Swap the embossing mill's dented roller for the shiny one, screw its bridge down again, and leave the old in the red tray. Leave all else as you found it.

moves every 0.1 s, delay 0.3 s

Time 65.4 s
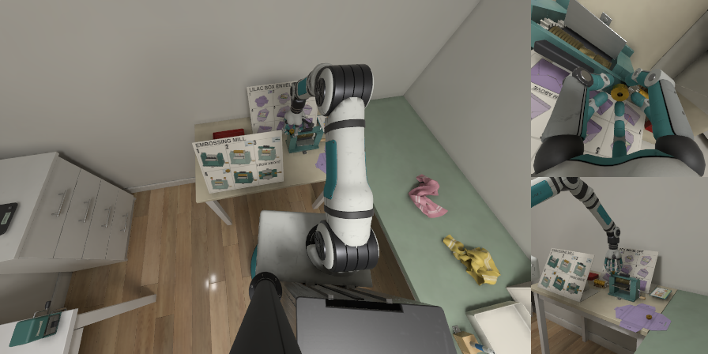C564 R538693416501600500403501523039t500473646i526492646m516523647r484522646l473491646e544569335

R501499499500551500500
R501499499500545500500t500502500i498500500m499498500r501499500l502501500
R500499499500526500500t500505500i495501500m497495500r503496500l505502500
R501499498500509500500t500509500i492503500r505493500l508503500
Rt500505500i496502500m497496500r503496500l505501500
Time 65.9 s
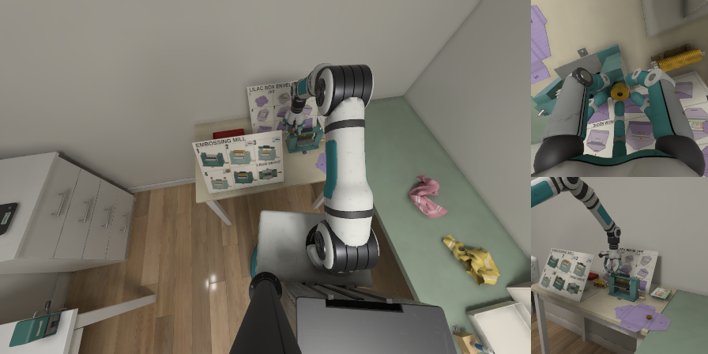C564 R538694416500600499464501593039t500473646i527492646m516522647r484522646l473491646e544569335

R501498499t500505500i495502500m497496500r503496500l505501500
Rt500501499i498500499m499498499r501499499l502501499
Rt500507497i490503495m494492495r506492495l510503495
R501499499500493500500t500513493i482506490m489486490r510486490l518506490
R501499499500474500500t500515491i479507487m487483487r512483488l521507487
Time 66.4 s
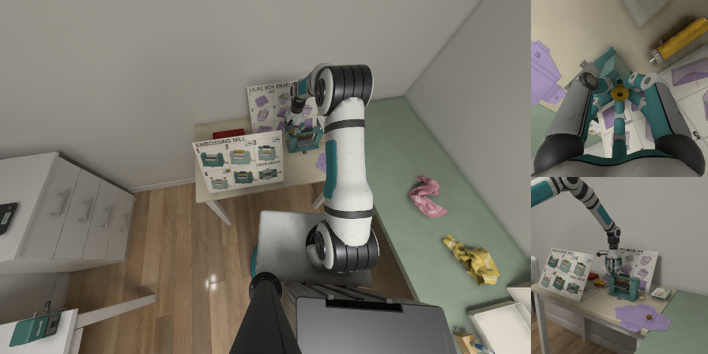C564 R538694416500600499487501599025t500480647i520494647m512517647r488517647l480493647e544569335

R501498499501457500500
R501498499501450500500t500514492i480504488m489484489
R501497499500449500500r513485489
R501497499500448500500
R501498499500448500500
